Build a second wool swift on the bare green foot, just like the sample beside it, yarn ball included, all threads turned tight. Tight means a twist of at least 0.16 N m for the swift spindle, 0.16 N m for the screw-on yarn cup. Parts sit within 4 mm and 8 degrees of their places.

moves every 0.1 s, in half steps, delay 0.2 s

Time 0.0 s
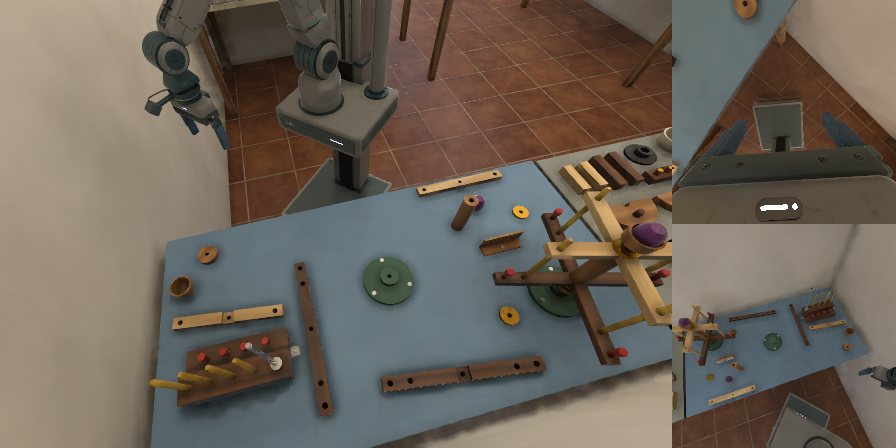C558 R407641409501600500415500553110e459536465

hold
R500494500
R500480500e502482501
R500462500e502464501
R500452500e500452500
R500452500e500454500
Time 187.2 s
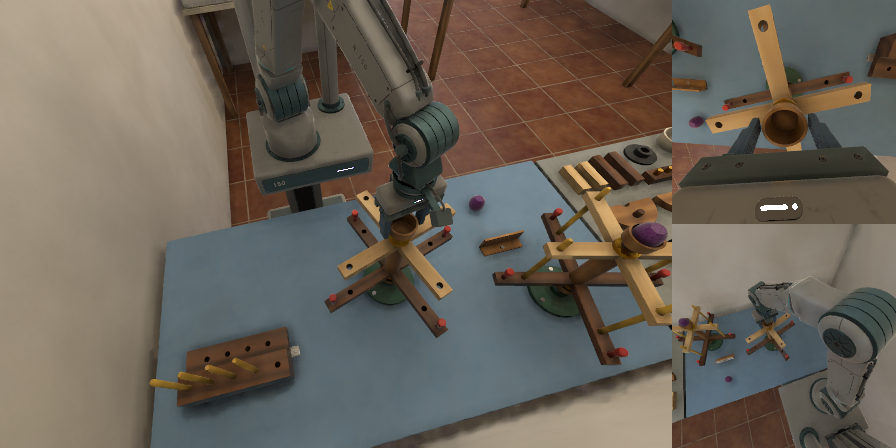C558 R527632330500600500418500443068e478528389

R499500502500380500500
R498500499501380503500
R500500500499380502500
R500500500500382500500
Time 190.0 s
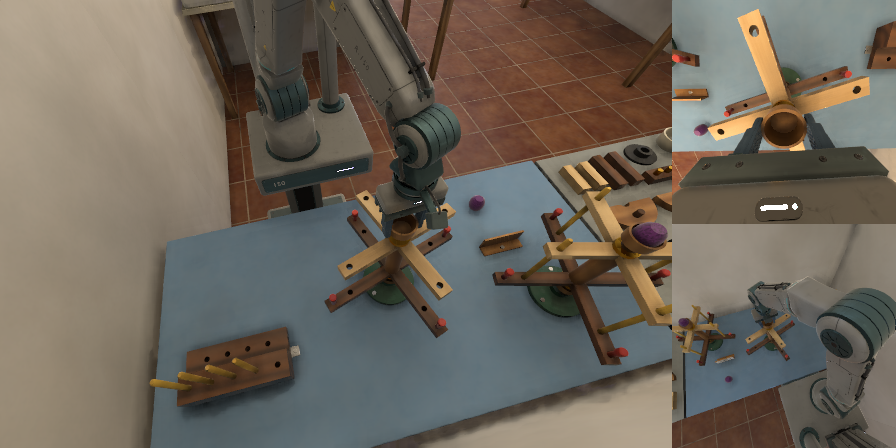C558 R527632329500600500402500480057e480528390

R502500501499618497500
R502500501499620497500
R503500502499620497500
R503500502498620499500
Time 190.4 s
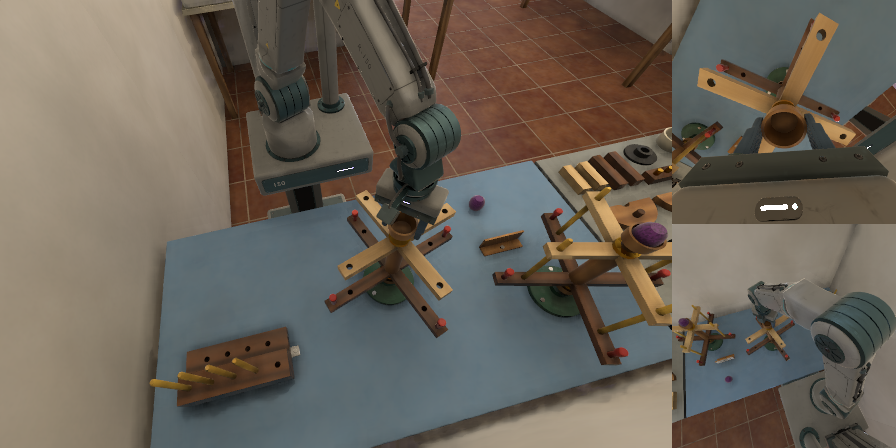C558 R527632329500600500419500559057e483528391

R503500502498620499500
R503500502498620499500
R503500502499612497511
R503500502498572499500
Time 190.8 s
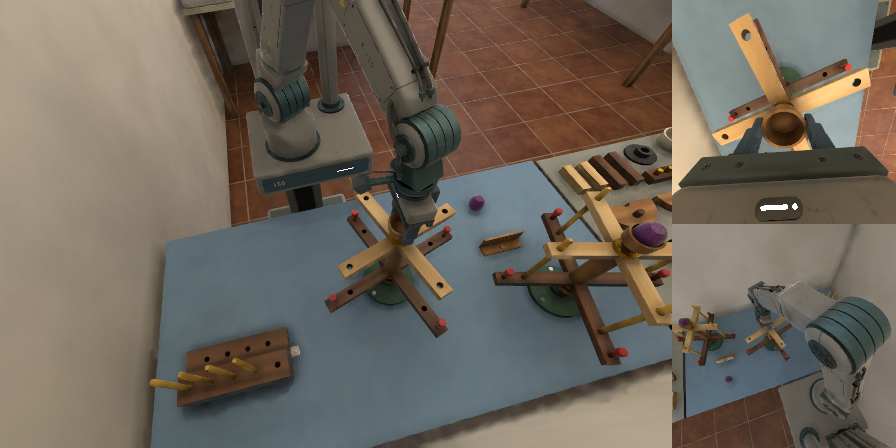C558 R527632329499600500490500600057e486528393

R502500501500530500500
hold
R498500499500492500500
R500500500500454500500
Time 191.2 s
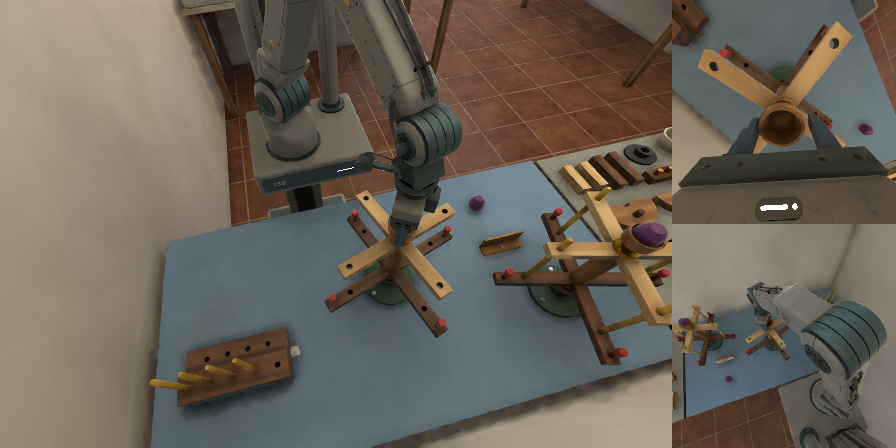C558 R527632329500600500533500594068e488529395

R500498500500412500500
R498498499500386500500
R498500499499380502500
R500500500499380502500
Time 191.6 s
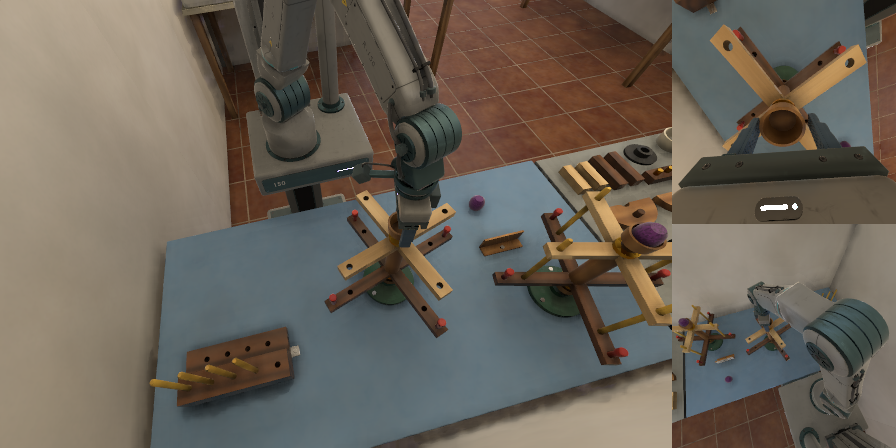C558 R527632329500600500493500600068e487528394

R500500500500382500500
R500500500500382500500
R498500499500382500500
R500500500499380502500
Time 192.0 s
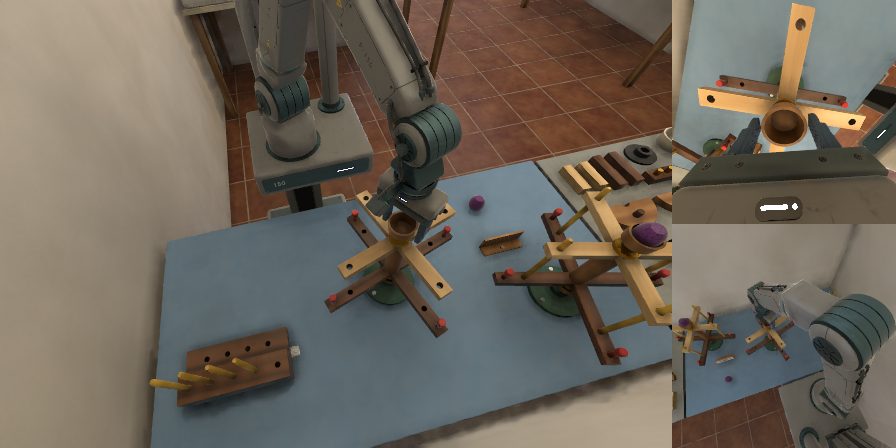C558 R527632329500600500422500562068e484528392

R500500500501382503500
R500500500501382503500
R500500500502382501500
R500500500500380500500
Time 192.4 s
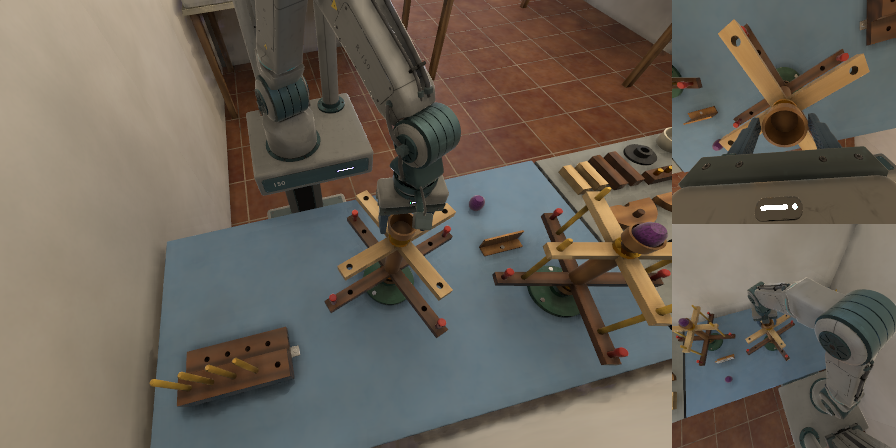C558 R527632329500600500403500474068e480528390

R500500500500380500500
R500500500499382502500
R498500499499382502500
R497500501502382501500
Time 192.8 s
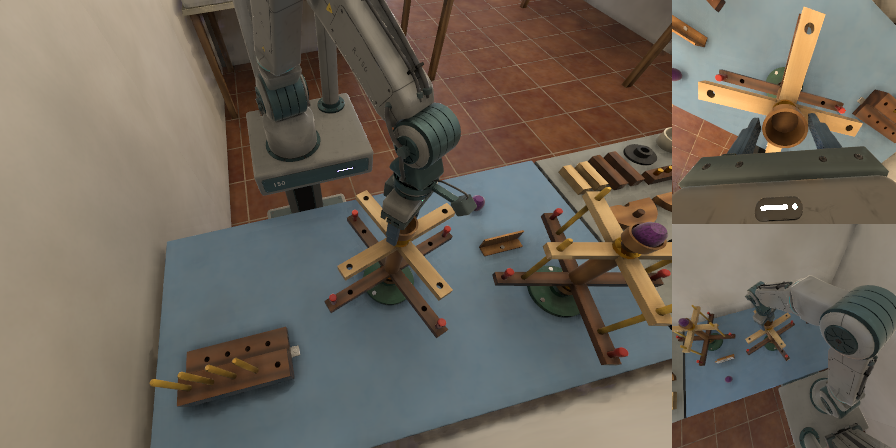C558 R527632329500600500445500416068e478528388

R499500502502382501500
R500500500499382502500
R500500500499388502500
R500500500500426500500
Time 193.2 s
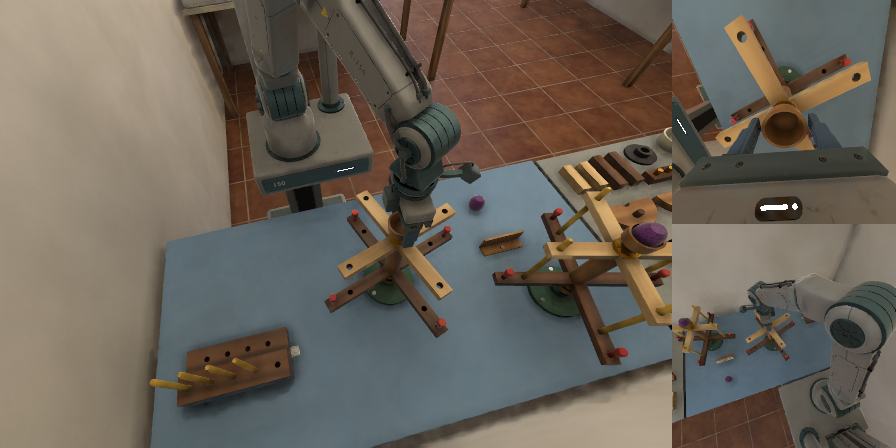C558 R527632329500600500534500406068e475529385

hold
R500500500500496500500
hold
hold
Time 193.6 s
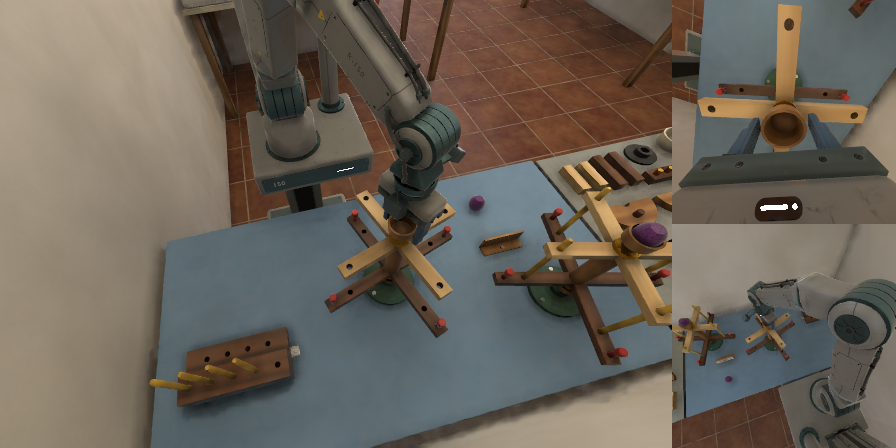C558 R527632329500600500563500422068e473529384

R501500498500500500487
hold
R500500500
R500500500500500500496
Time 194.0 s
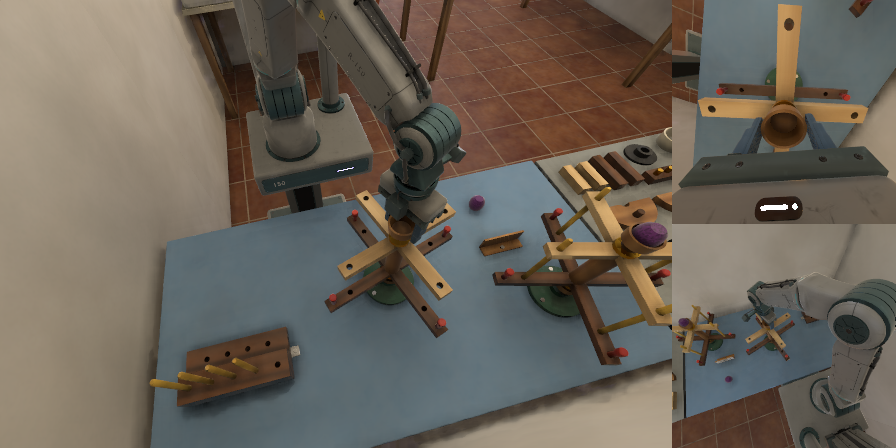C558 R527632329500600500563500422058e474529384

R500500500500526500500
R500500500500570500500
R500500500498604499500
R500500500499618497500
R500500500499620497500
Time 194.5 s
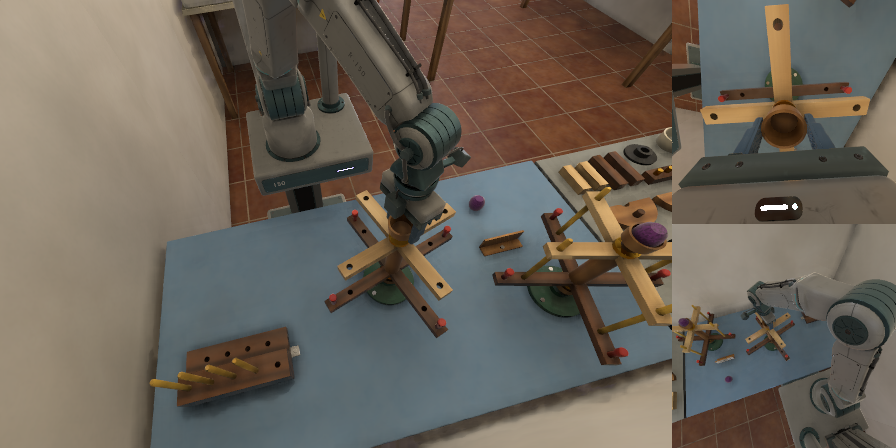C558 R527632329500600500536500407058e475529386

R500500500501620498500
R499500502500620500500
R499500502500620500500
R499500502501620498500
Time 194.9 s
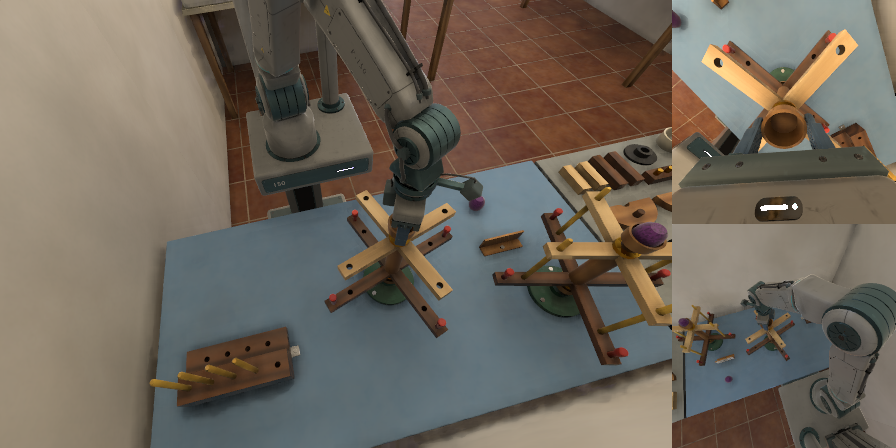C558 R527632329500600500455500410058e478528388

R501500503501620498500
R501500503501620498500
R501500503501618498500
R502500504499618497500
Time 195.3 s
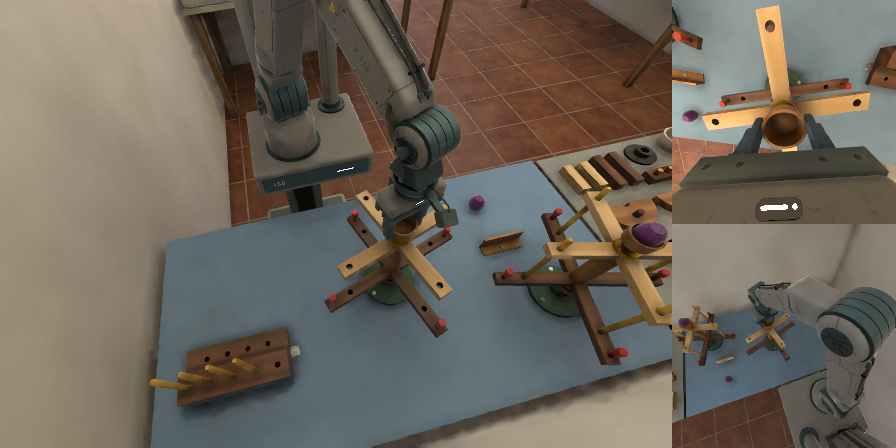C558 R527632329500600500404500473058e481528390

R502500504499620497500
R502498504499620497500
R503498502501620498500
R503498502499620497500
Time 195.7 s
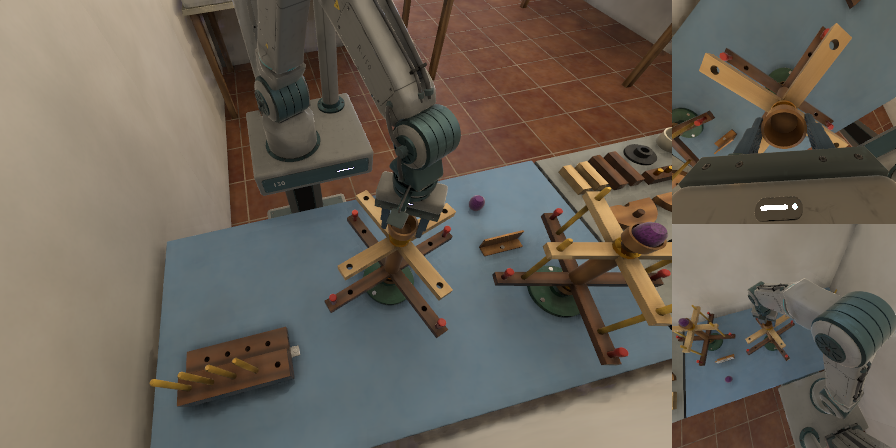C558 R527632329499600500415500553058e484528392

R503498502499620497500
R503498502499620497500
R503498502498620499500
R503498502500620500500
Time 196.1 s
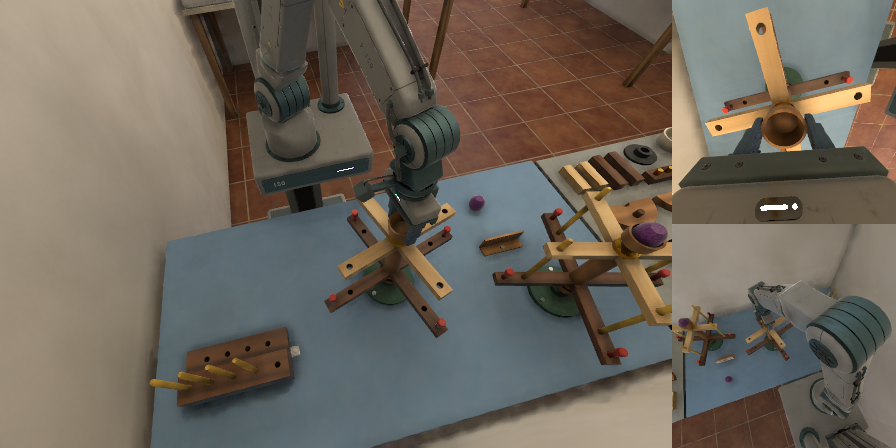C558 R527632329500600500483500599058e486528394

R504500501500620500500
R504498501498594499510
R504498501498550499500
hold
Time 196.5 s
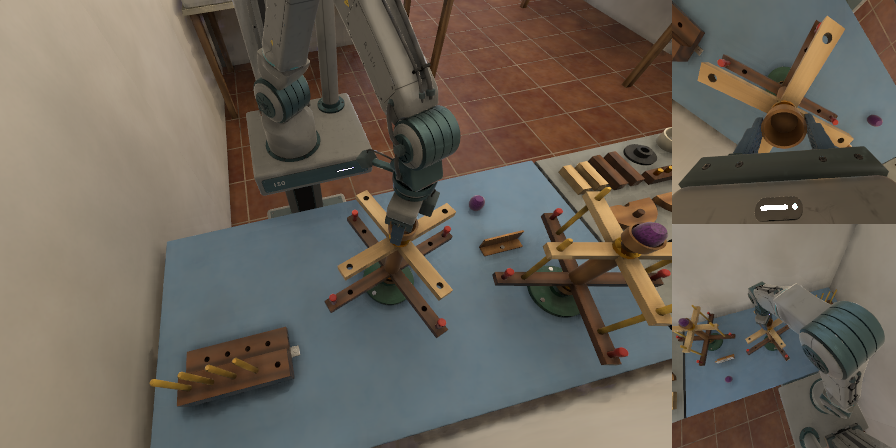C558 R527632329499600500561500579058e489529396

hold
R498502499500474500500
R498502499500430500500
R497500501500394500500
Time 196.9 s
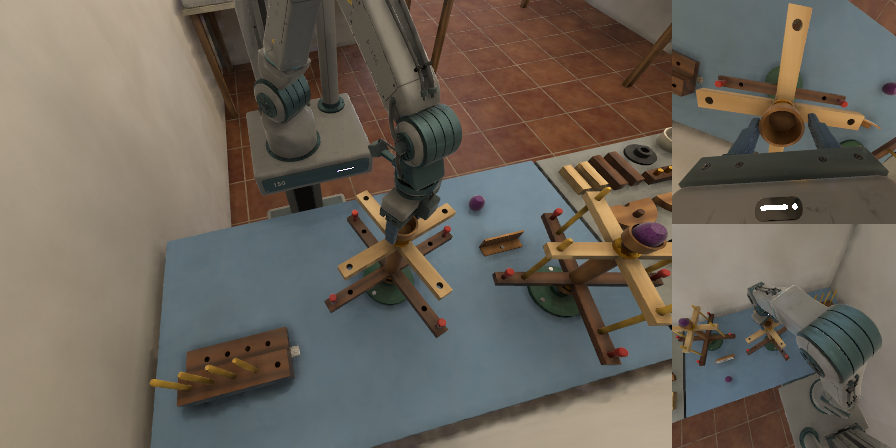C558 R527632329500600500570500571068e489529396

R499498502500382500500
R500500500499380502500
R501500498499380502500
R500500500499380502500
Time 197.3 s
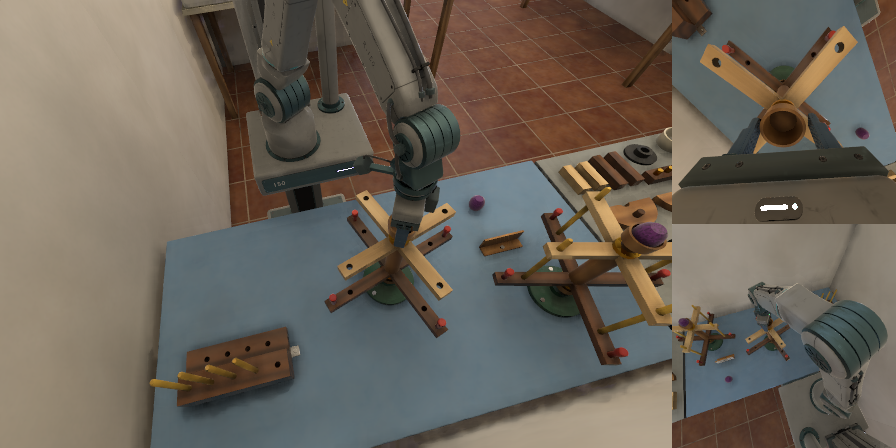C558 R527632330500600500506500600068e486528394

R500498500502380501500
R500500500502380501500
R500500500500382500500
R500500500499382502500
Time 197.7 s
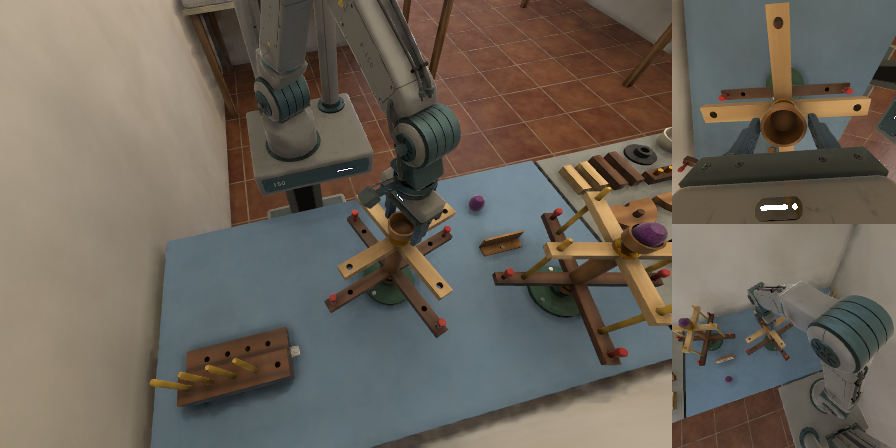C558 R527632329500600500438500578068e484528393

R499498502499380502500
R500500500502380501500
R498500499502380501500
R498500499500380500500
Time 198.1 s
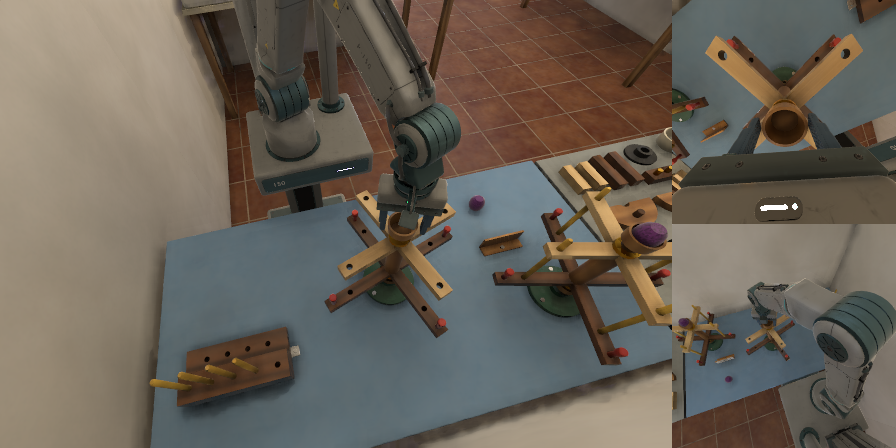C558 R527632329500600499400500507068e482528391

R500500500499380502500
R500500500499380502500
R500500500499380502500
R500500500502382501500
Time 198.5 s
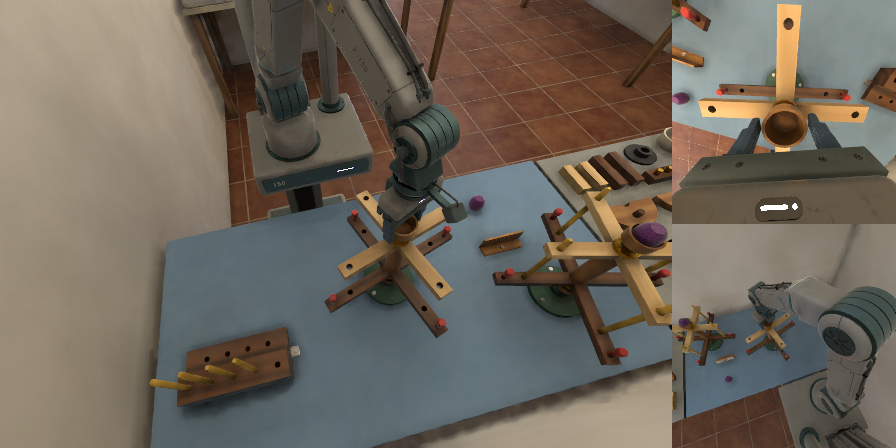C558 R527632329500600500428500430068e479528389

R500500500502382501500
R500500500500380500500
R498500499499380502500e478504483
R499500502499406502500
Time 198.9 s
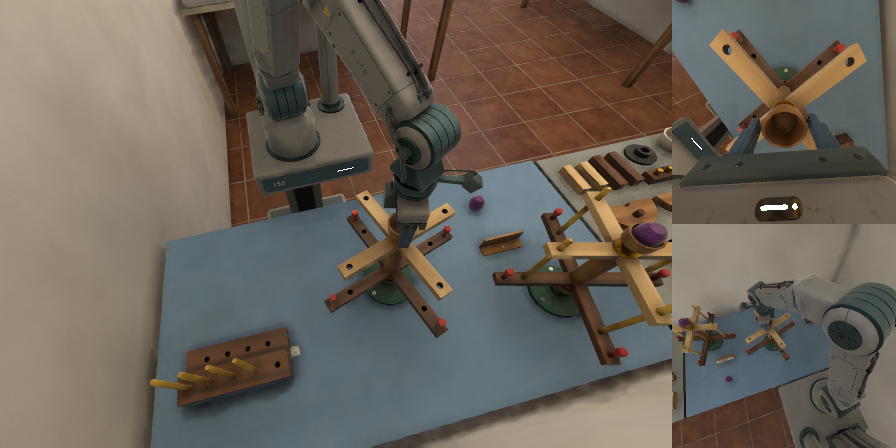C558 R527632329500600501503501400068e476529386

R500500500500450500500
hold
R500500500
hold
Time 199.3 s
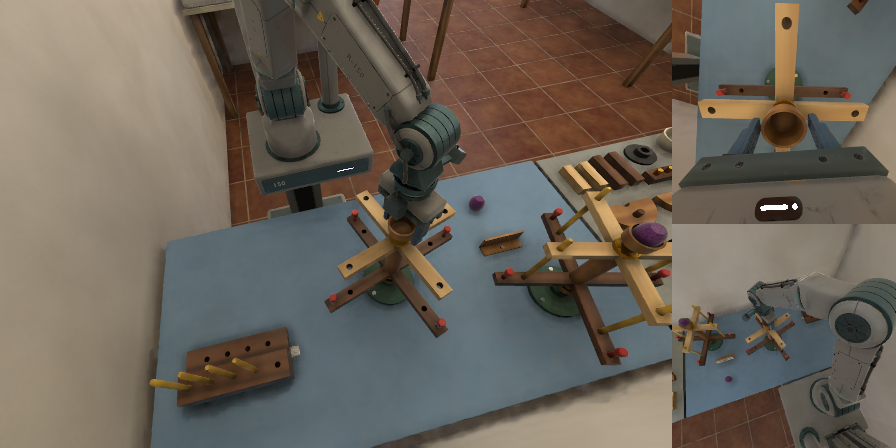C558 R527632329500600500563500422068e473529384

hold
hold
R500500500500500500487
hold
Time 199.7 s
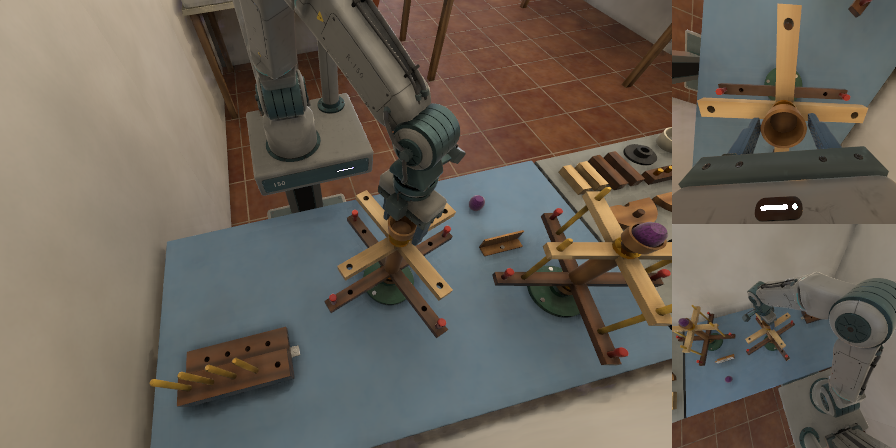C558 R527632329500600500563500422068e473529384

hold
hold
R500500500500524500500
R500500500500568500500
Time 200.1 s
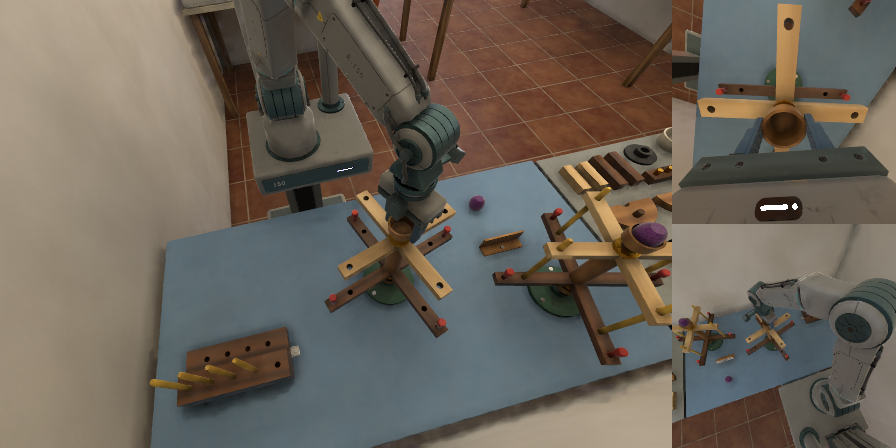C558 R527632329500600500563500422056e473529384

R500500500500604500500
R500500500500618500500
R500500500501620498500
R500500500499620497500
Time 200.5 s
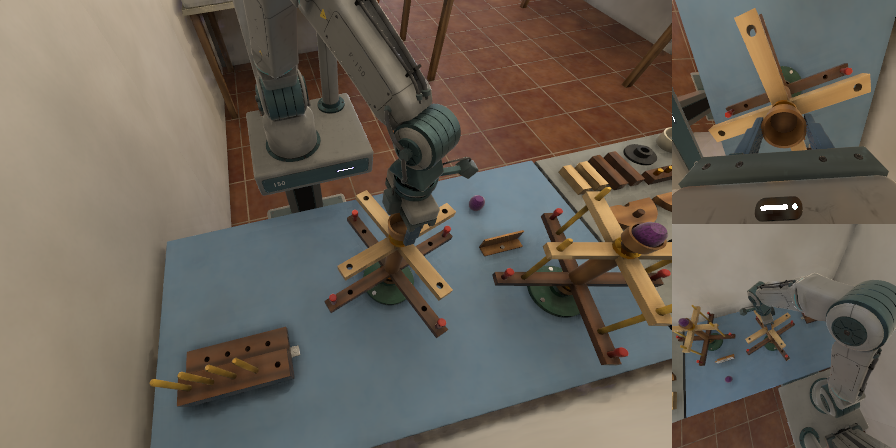C558 R527632329500600500507500400056e475529385

R499500502500620500500
R501500503500620500500
R501500503501620498500
R501500503499620497500
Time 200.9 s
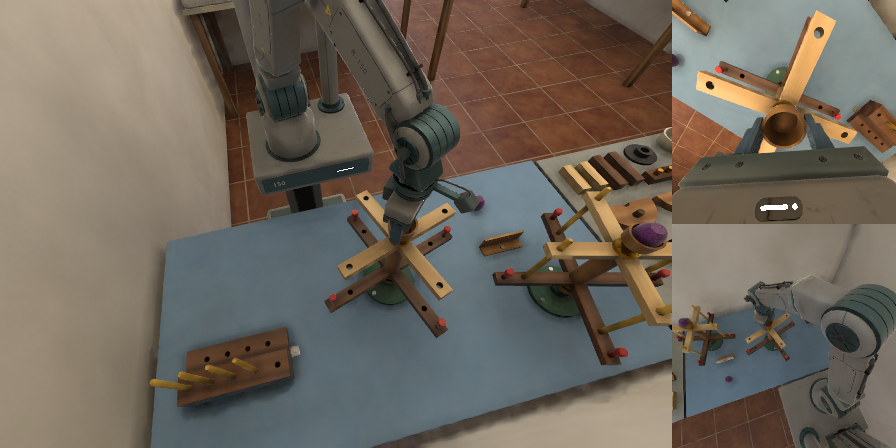C558 R527632329500600500430500428056e478529388

R501500503501620498500
R501500503501620498500
R501500503501620498500
R502500501500620500500
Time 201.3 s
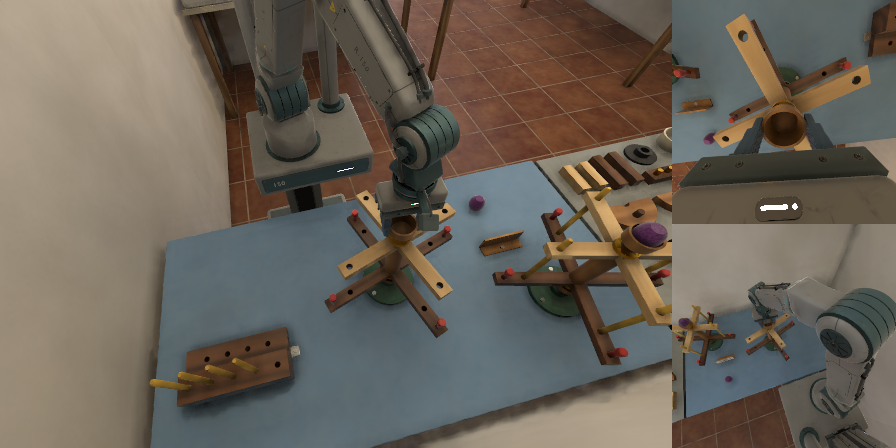C558 R527632329500600500400500493057e480528390

R502500501501620498500
R502500501499620497500
R503500502499620497500
R503500502500620500500
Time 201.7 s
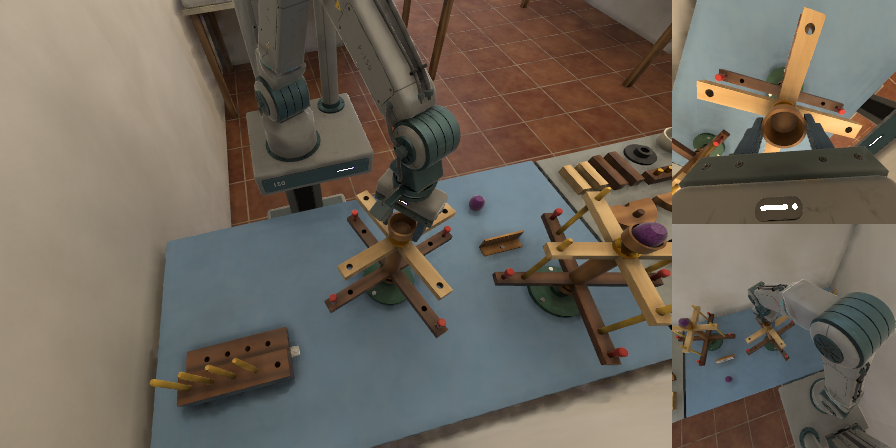C558 R527632329500600500436500577057e484528392

R502500501500620500500
R502500501501618498500
R503500502499618497500
R502500501500620500500
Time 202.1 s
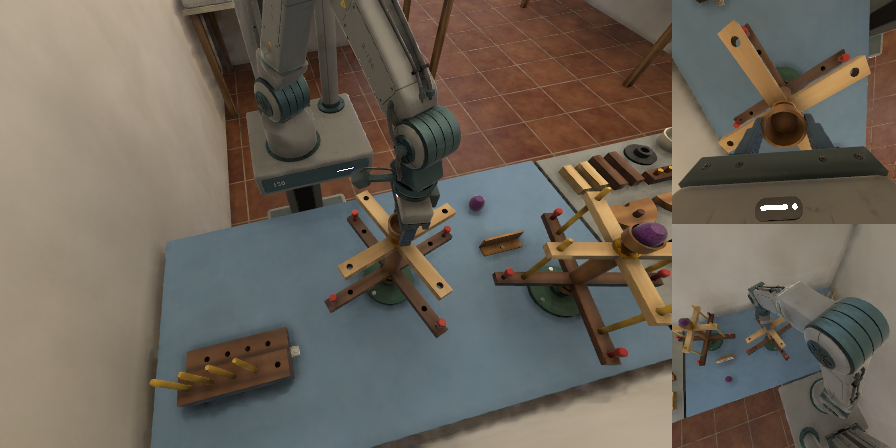C558 R527632329500600500514500599057e487529394

R502500501500596500511
R502500501500550500500
hold
hold
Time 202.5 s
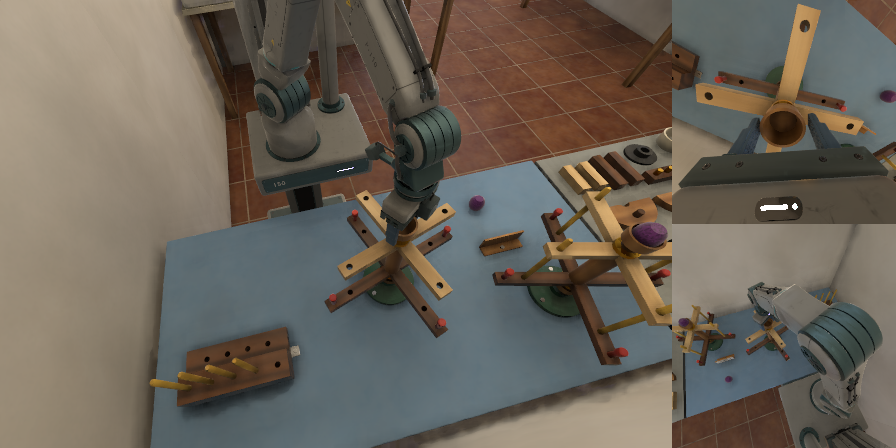C558 R527632329500600500570500571068e489529395

R500500500500474500500
R500500500500430500500
R500500500500396500500
R498500499500382500500
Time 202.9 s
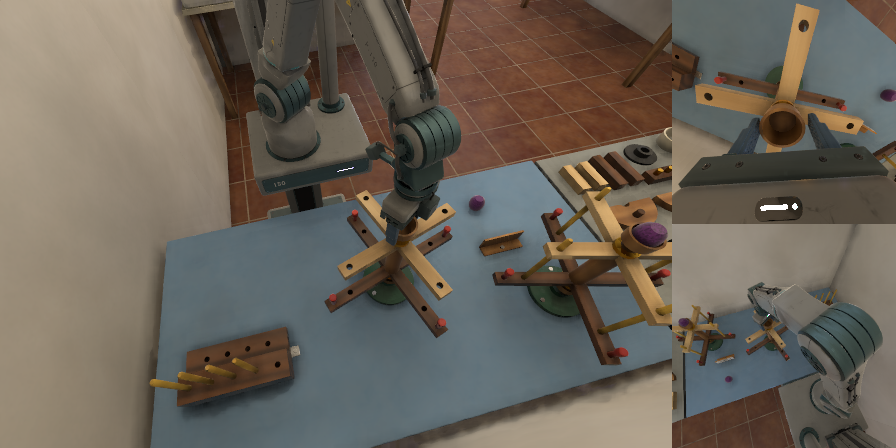C558 R527632329500600500562500579068e489529395

R500500500499380502500
R500498500499380502500
R500498500500380500500
R498500499500380500500
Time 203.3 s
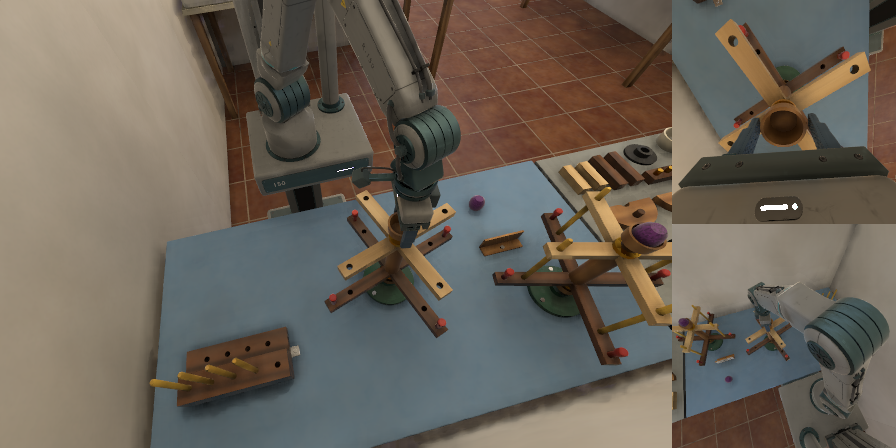C558 R527632329500600500475500597068e485528393

R498500499500382500500
R500500500499382502500
R500498500499380502500
R500500500501380503500
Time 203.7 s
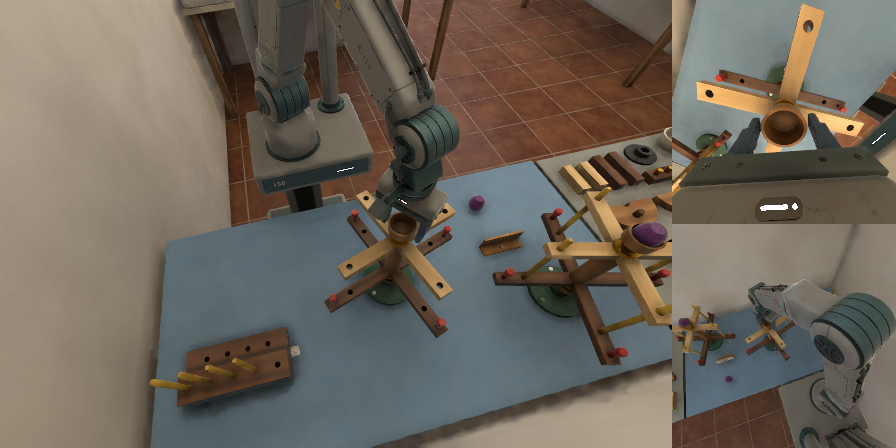C558 R527632329500600500417500556068e483528392

R500500500502380501500
R500500500502380501500
R498500499500380500500
R500500500499380502500
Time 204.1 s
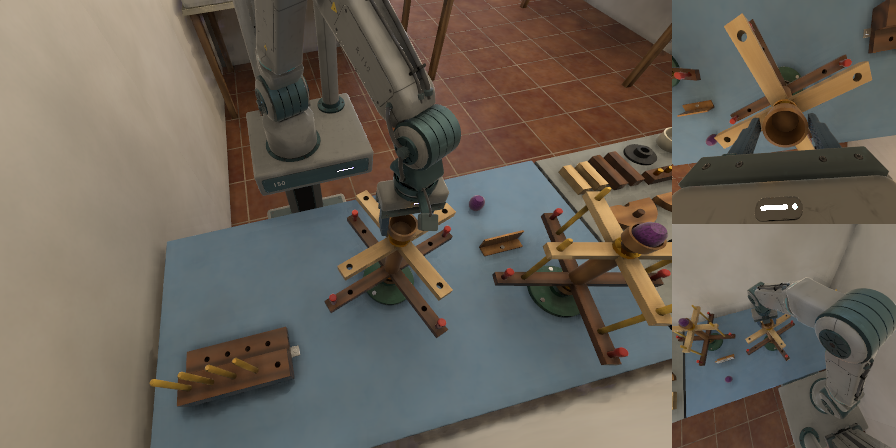C558 R527632329500600500406500465068e480528389

R500500500499382502500
R500500500499382502500
R497500501502380501500
R499502502502380501500
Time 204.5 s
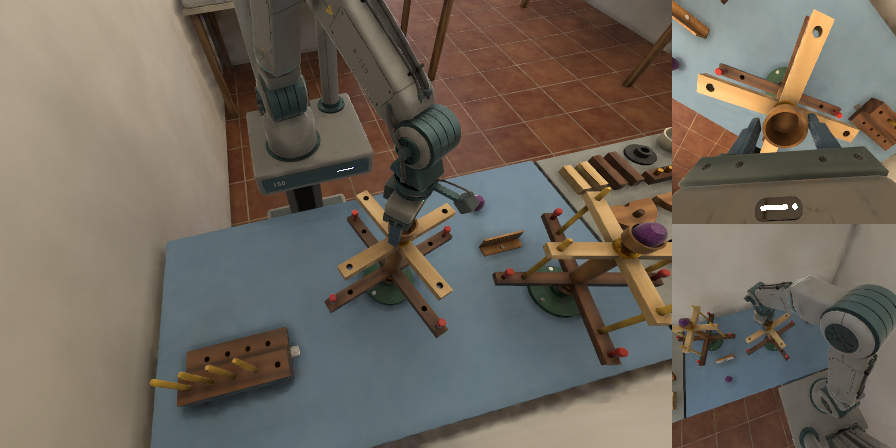C558 R527632329500600500462500407068e477529387

R500500500500380500500
R500500500500380500500
R498500499499406502500
R500500500499450502500
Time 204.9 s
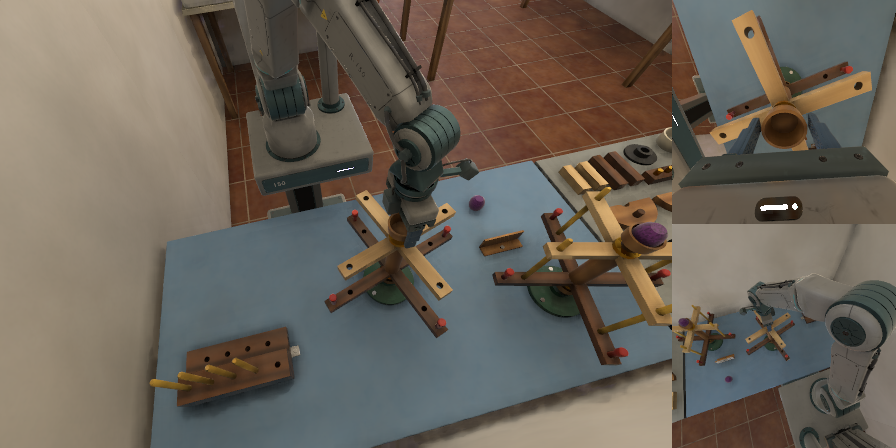C558 R527632329500600500544500410068e474529384

hold
hold
R498500499
hold
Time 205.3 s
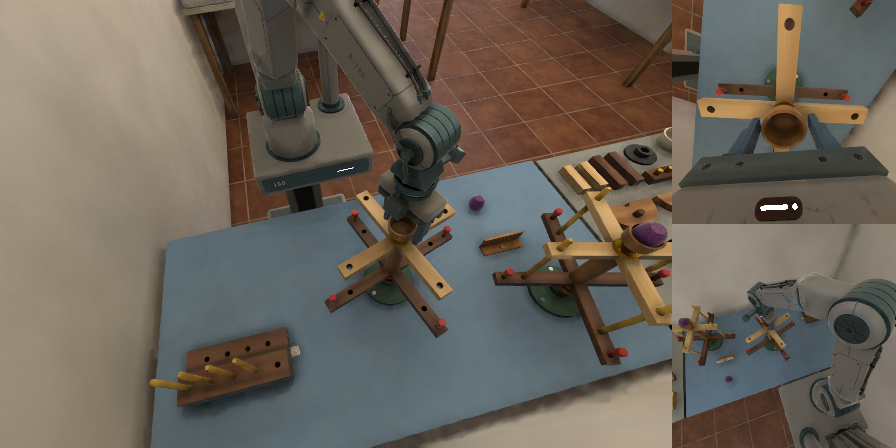C558 R527632330500600500563500422068e473529384

hold
R500500500500500500488
hold
R500500500500500500495
hold
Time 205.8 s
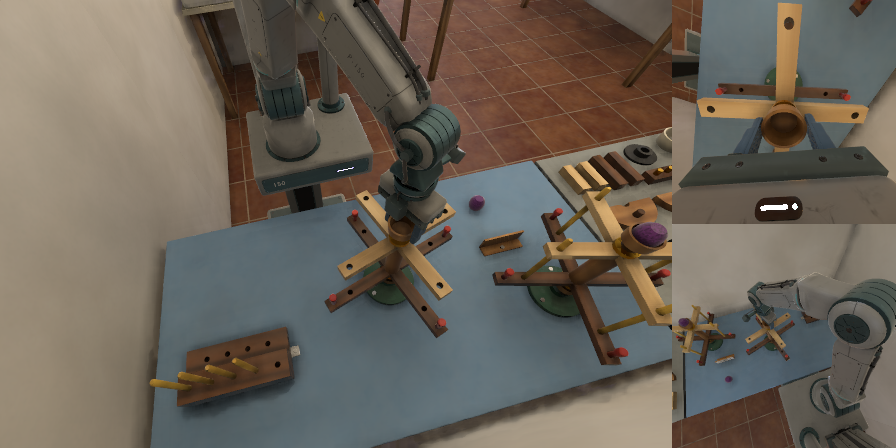C558 R527632329500600500563500422058e473529384

R500500500501526498500
R500500500501570498500
R500500500500604500500
R500500500500618500500
R500500500500620500500
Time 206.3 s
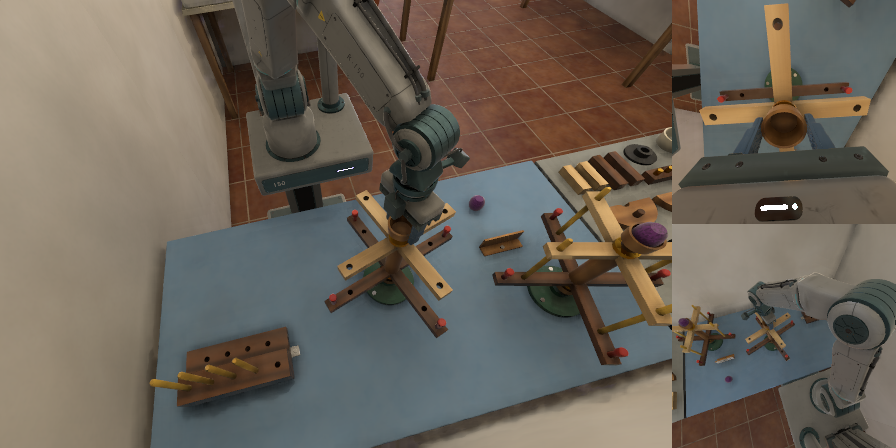C558 R527632329500600500536500407058e475529385

R500500500499620497500
R500500500499618497500
R499500502501620498500
R501500503500620500500
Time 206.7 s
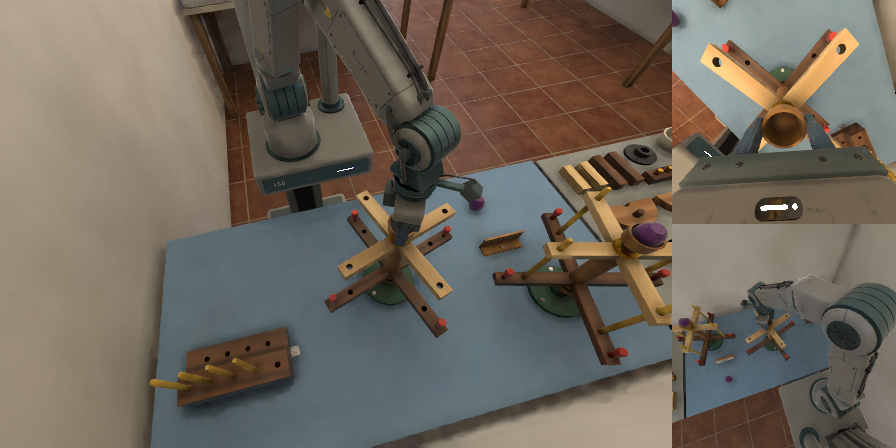C558 R527632329501600500455500410058e478529388

R501500503501620498500
R501500503501620498500
R501500503501620498500
R501500503499618497500
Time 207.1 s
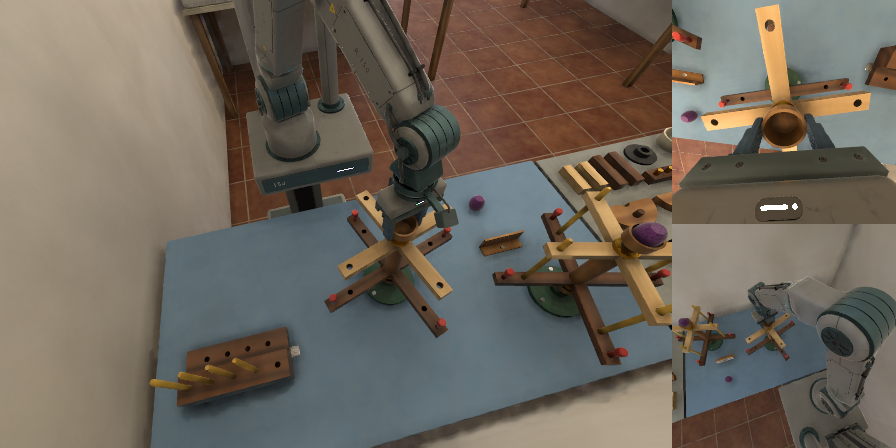C558 R527633329500600500407500463058e480528389

R502500504499618497500
R503500502499620497500
R503500502499620497500
R503500502499620497500
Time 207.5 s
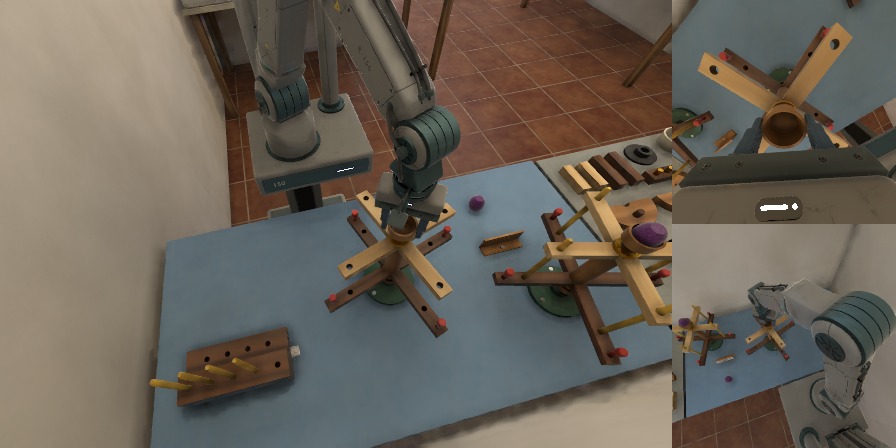C558 R527633329499600500410499544058e483528391

R503500502499620497500
R503500502499620497500
R503500502498620499500
R503500502498620499500
